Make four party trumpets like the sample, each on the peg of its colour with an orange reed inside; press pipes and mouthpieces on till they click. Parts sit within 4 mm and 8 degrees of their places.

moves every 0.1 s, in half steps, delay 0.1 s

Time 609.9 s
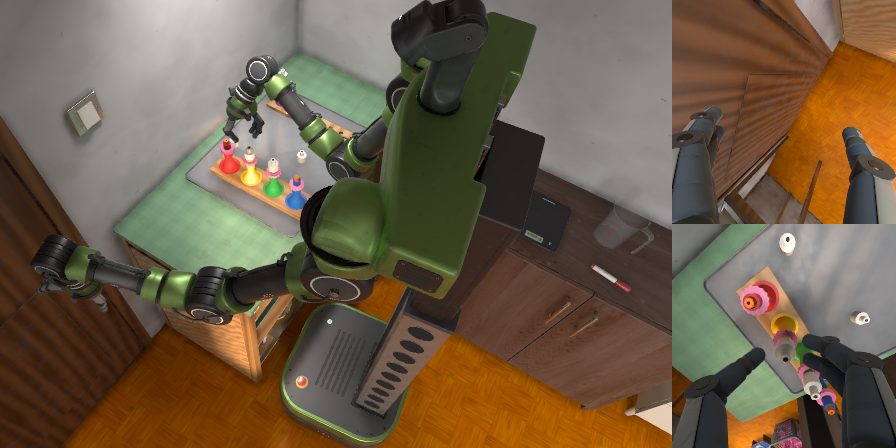C557 R452779508501600500585500553039t500471645i512528646m488528646e531757469 L359793375453588509586548483126t500575645i512426647m488426647e456740357

R461566590502512501500t500503500i500498500m500498500
R459574591502514501500t500504499i500497499m500497499
R461578590502514501500t500501500i500499500m500499500
R462582585502514501500t500504499i500497500m500497500
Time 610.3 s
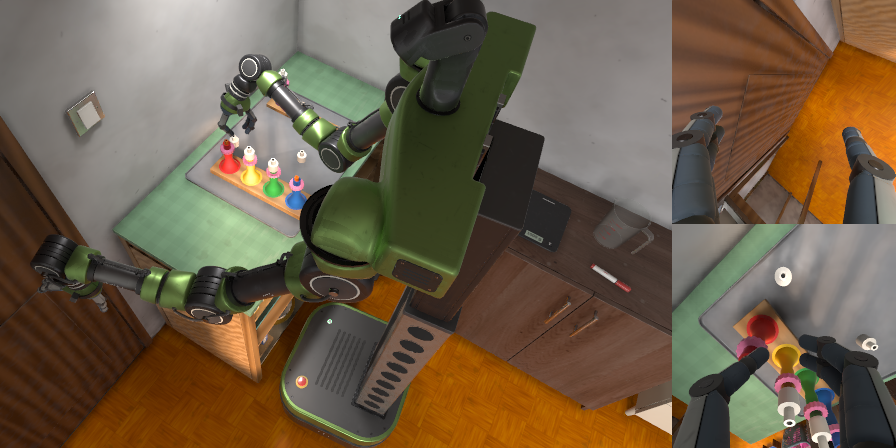C557 R445790523501600499589500546031t500476645i512524646m488524646e525752476 L359793376453588509586548483126t500575645i512426647m488426647e456740357

R465582581503514503500t500501500i500500501m500500501
R469578571503512503500t500499500
R475570557503510503500t500498501
R483556538502508501500
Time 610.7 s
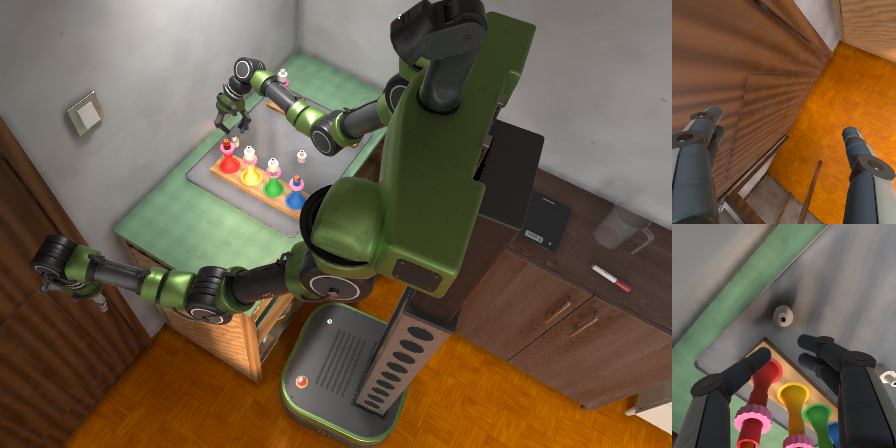C557 R438804537501600499592500539029t500477645i512523647m488523647e519746485 L359793376453588509586548483126t500575645i512426647m488426647e456740357

R492544522
R498526509
hold
hold
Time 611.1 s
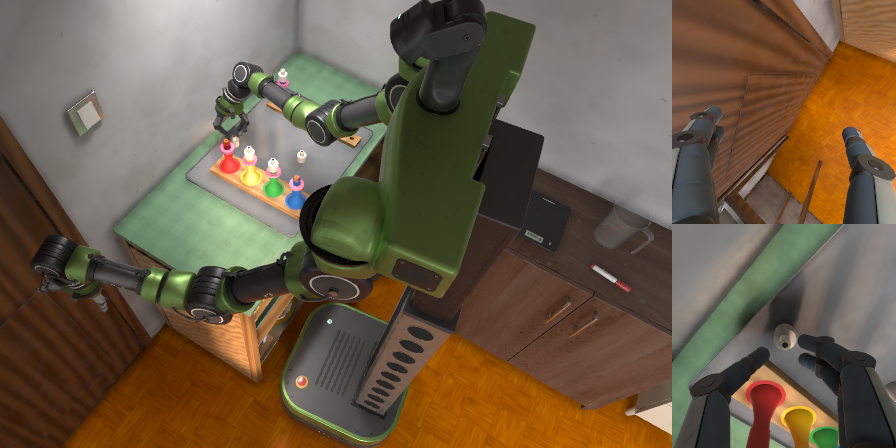C557 R436812541501600499593500537031t500475646i512523647m488523647e515741489 L359793376453588509586548483126t500575645i512426647m488426647e456740357

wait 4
R503496497
hold
hold
hold
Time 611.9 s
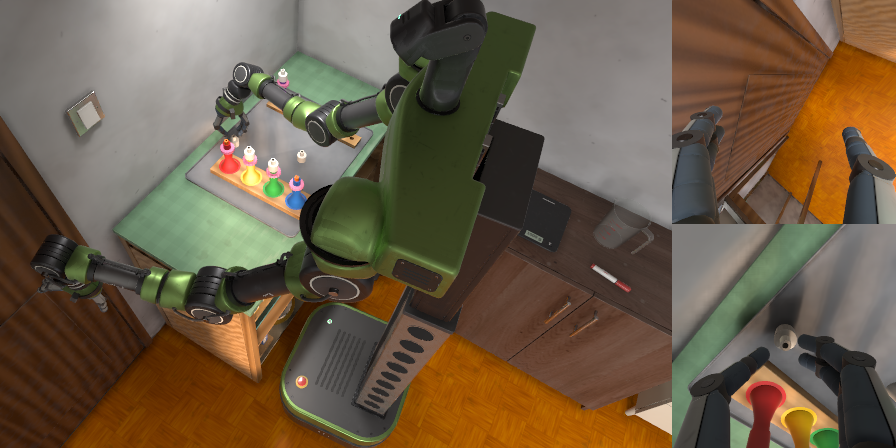C557 R436812541500600500593500537031t500475646i512523647m488523647e515741489 L359793376453588509586548483126t500575645i512426647m488426647e456740357

R501514498t500505500i500495500m500495500
R500528497502502501500i500494500m500494500
R500532497t500506500
R501524498t500506500i500494500m500494500
